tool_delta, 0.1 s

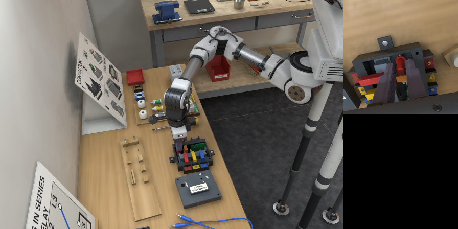R -24 868 797, 0 100 0, -18 0 98, 17. Base. Camera 926, -4 67 74, 100 6 0

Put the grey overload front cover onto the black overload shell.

R500500496500500500509 B500500500
